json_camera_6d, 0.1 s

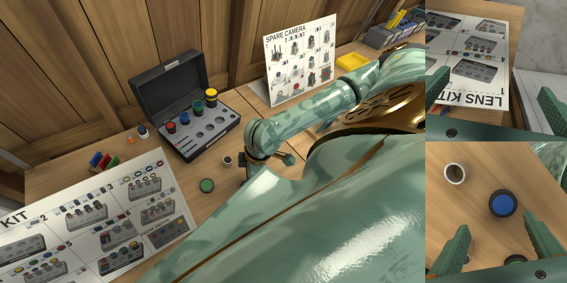R 117 106 616, 0 57 82, -2 82 -57, 66. L -414 192 252, 0 58 81, -91 34 -24, 110. Base. Head -42 55. Camera 1443, 0 -57 -82
{"right": {"position": [0.117, 0.106, 0.616], "rotation": [1.000, 0.018, -0.008, -0.020, 0.821, -0.571], "gripper": 0.066}, "left": {"position": [-0.414, 0.192, 0.252], "rotation": [0.418, 0.740, -0.527, -0.908, 0.340, -0.244], "gripper": 0.110}, "base": [0.000, 0.000, 0.000], "head": [-0.734, 0.959]}

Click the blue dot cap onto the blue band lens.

{"right": {"position": [0.136, 0.126, 0.620], "rotation": [1.000, 0.016, -0.010, -0.019, 0.818, -0.575], "gripper": 0.066}, "left": {"position": [-0.414, 0.192, 0.252], "rotation": [0.418, 0.740, -0.527, -0.908, 0.339, -0.244], "gripper": 0.110}, "base": [0.000, 0.000, 0.000], "head": [-0.732, 0.958]}
